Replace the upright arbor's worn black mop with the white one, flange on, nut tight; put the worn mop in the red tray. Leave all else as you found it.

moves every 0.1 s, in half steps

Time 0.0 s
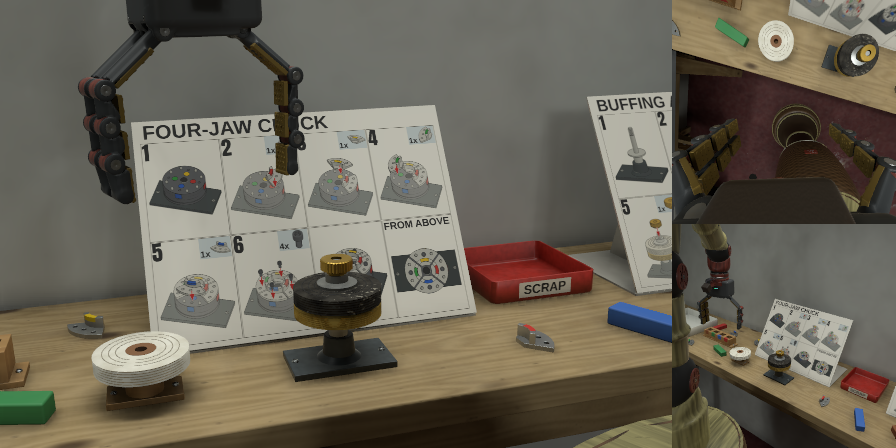C515 R472527394500600500584500554132e539403335

R504496499500500500460
R507500512500508500460
R515502530500522500460
R522506546500534500500
R525508551500538500460
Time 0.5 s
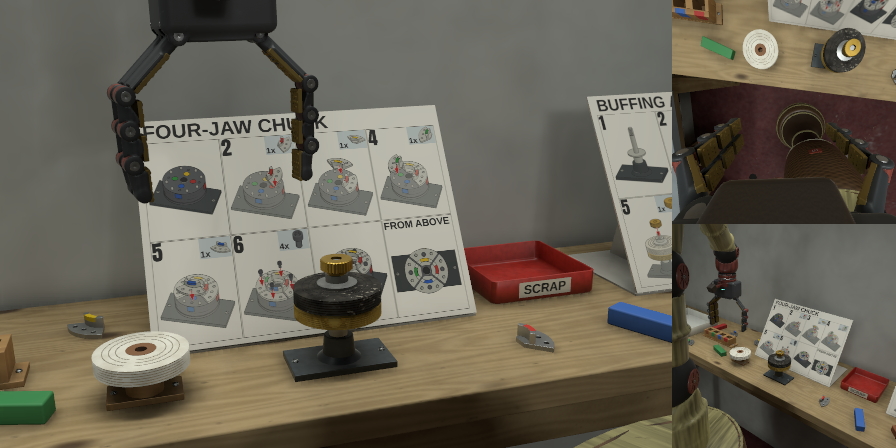C515 R475528400500600500591500541125e538404338

R525506551502536500460
R525506551502536500460
R527506550500538500460
R525506551500538500460
R525506551502536499464
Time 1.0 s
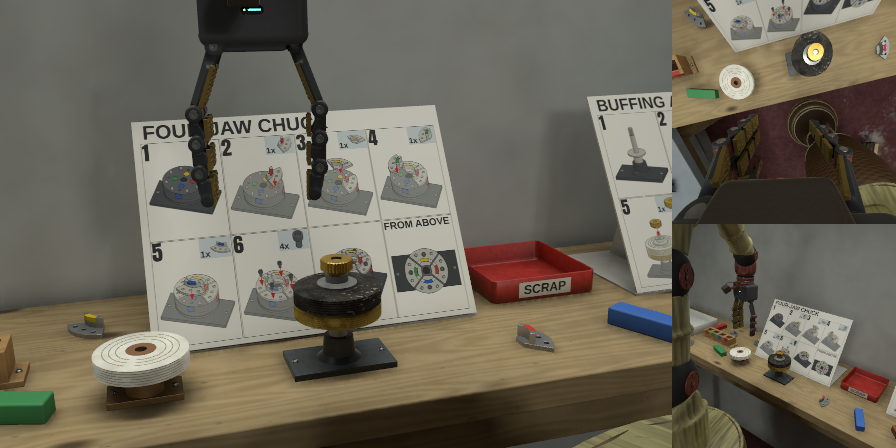C515 R482531416499600499600501503076e536406345

R525506551502536499500
R525506551502538500500
R525506551502538500500
R525506551500538500500
R525508551500536500500
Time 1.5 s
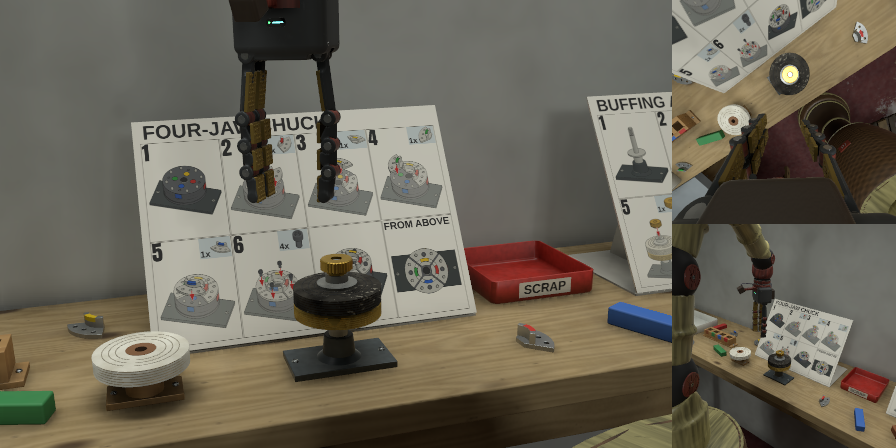C515 R488533430499600499594500467054e535409354

R524506553502536499500
R525506551502538499500
R525506551502538500500
R523508551502538500500
R522518544500538500500
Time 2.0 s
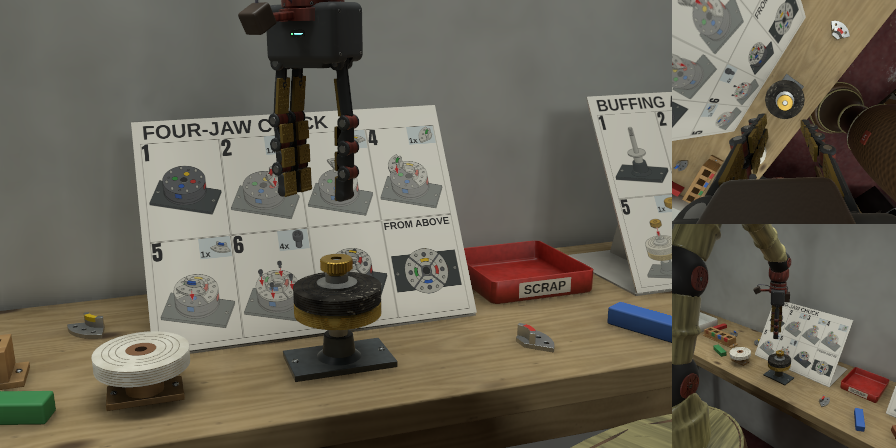C515 R494536445500600500577500436054e534413363

R518530537500536500500
R512534526502530499500
R508526510502522499500
R504516499502514500500
R502506499502508500500
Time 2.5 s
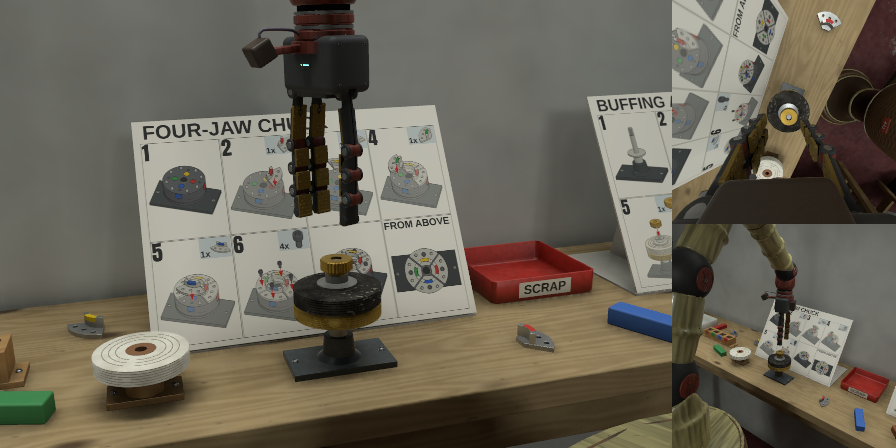C515 R496544449500600500561500421054e533416370

hold
R500498498
hold
hold
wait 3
R505494497
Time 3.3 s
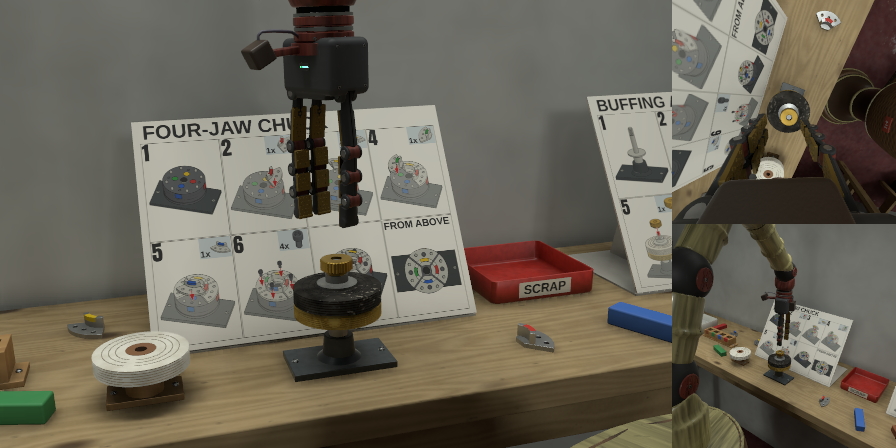C515 R496544449500600500560500420054e533417370

hold
hold
hold
R503512495500500500492
R507528489
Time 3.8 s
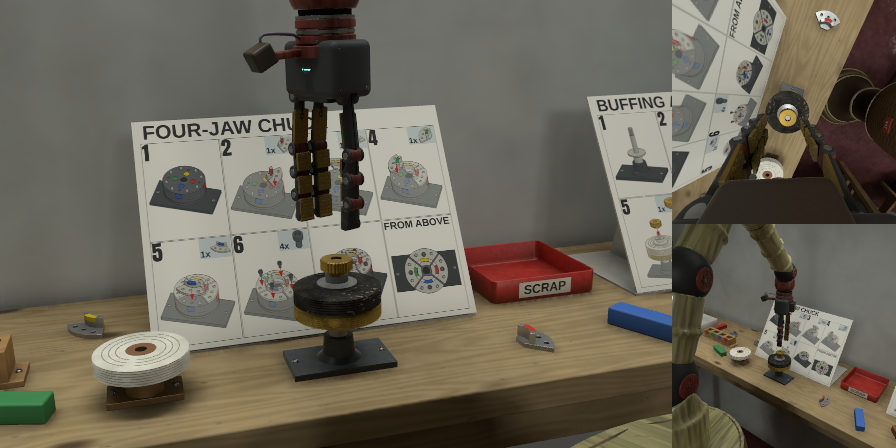C515 R497546448500600500560500420054e533417370

R509538488
R508536492
R505534495
R505530497
R503520497
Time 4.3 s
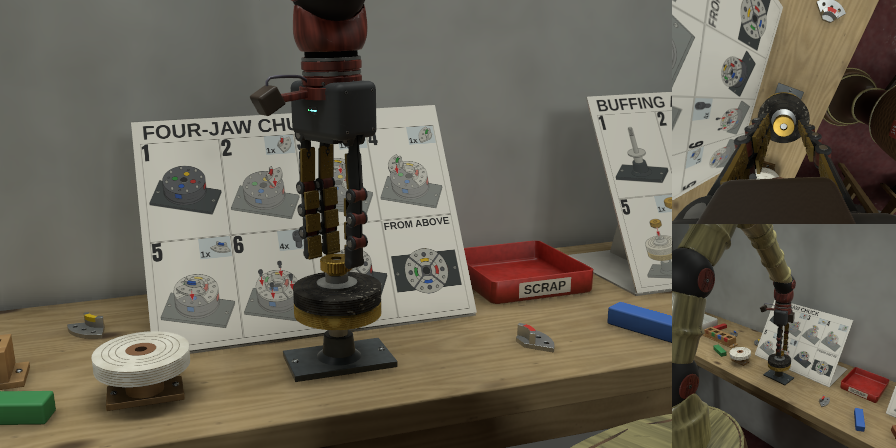C515 R498556447500600500560500420046e532419374

R503510497500500500478
R500504498
hold
hold
R503500497
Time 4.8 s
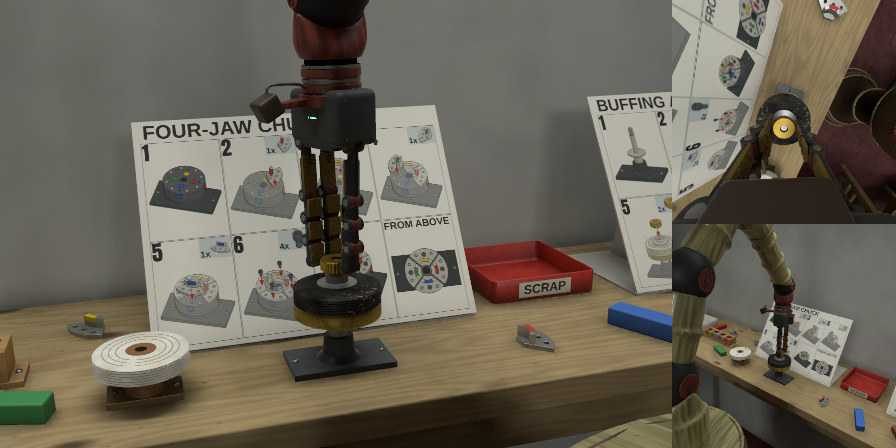C515 R498557447500600500560500420035e531420375

hold
hold
R503498497500456502500
R503498497500414502500
R503498497500398500500
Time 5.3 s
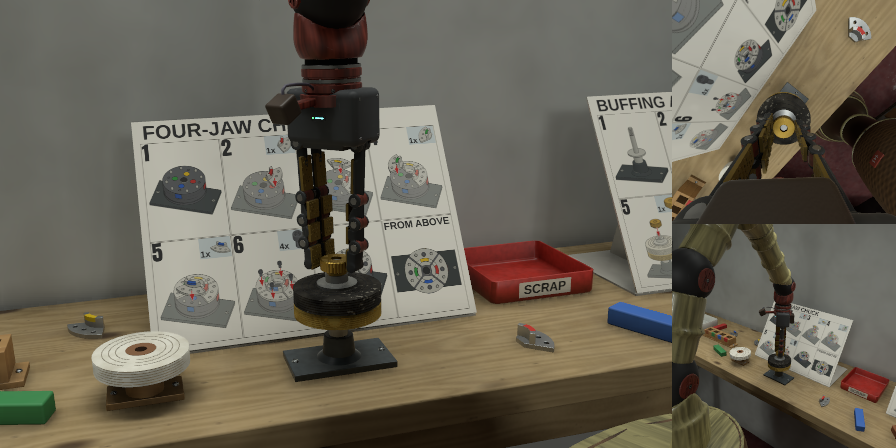C515 R497557447500600500587500450034e531420375

R503498497500396500500
R505498497500396500500
R505498497500398500500
R505498497498398500500
R505498497498396500500
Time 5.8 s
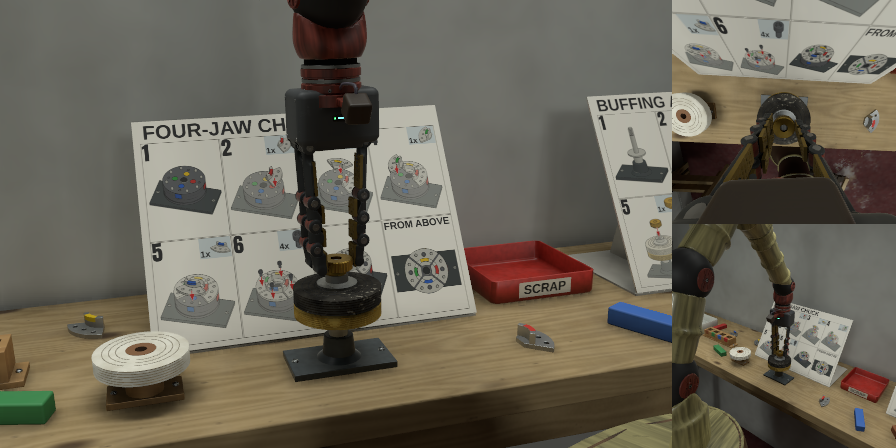C515 R497557447500600501590500544034e531420374

R505498497498396500500
R505498497498396500500
R505498497498396500500
R505498497498396500500
R505498497498398500500
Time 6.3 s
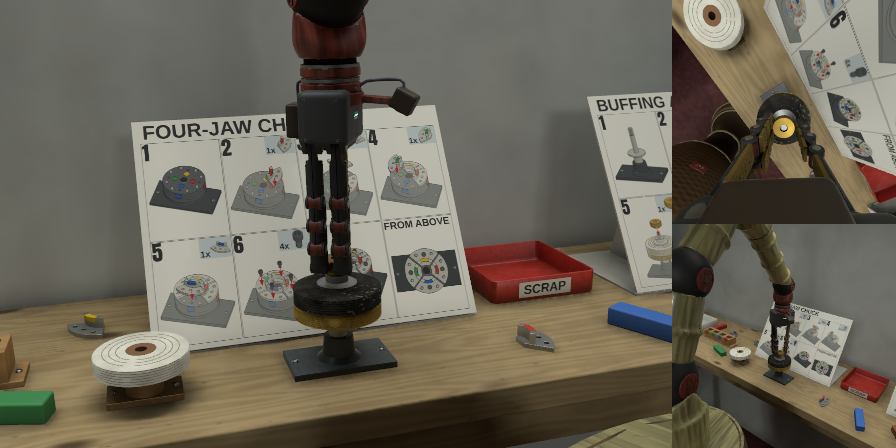C515 R497557447500600501523499597034e531420374

R507498497498398500500
R507498497498396500500
R507498497500396500500
R507498497500396500500
R507498497500396500500
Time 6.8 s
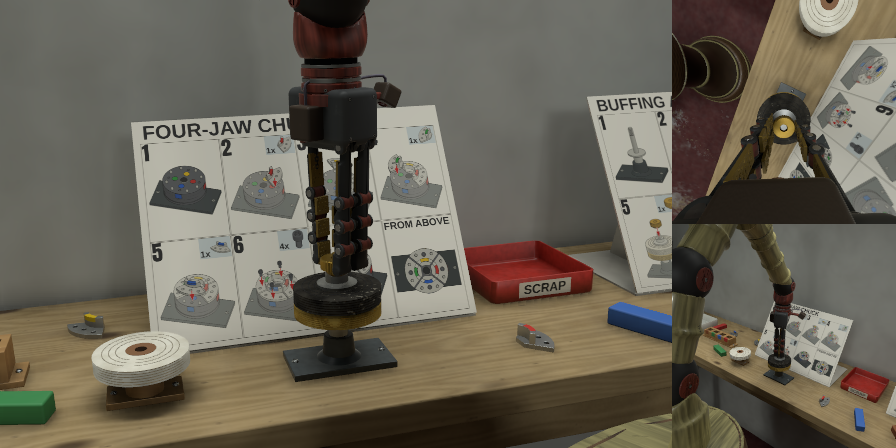C515 R497557447499600500426499567034e532420374

R506498499500396500500
R506498499500398500500
R506498499500398500500
R506498499500402500510
R506498499500436500509
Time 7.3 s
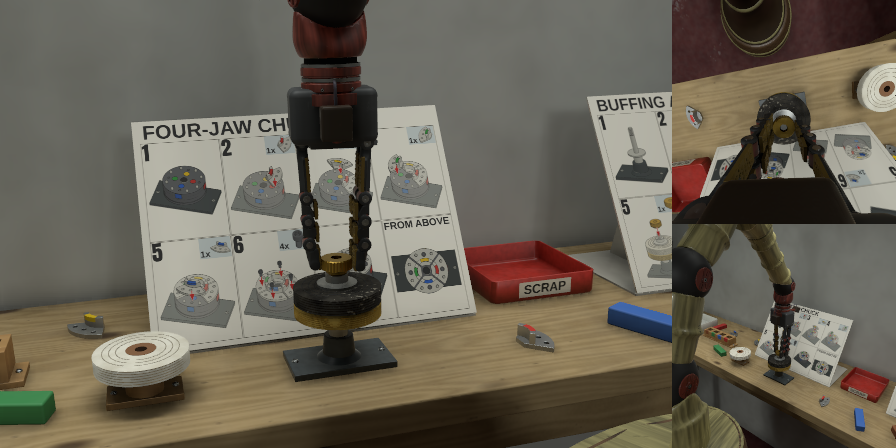C515 R497557447500600500402500483034e531421374

R506500499500472500500
hold
R504498499
hold
hold
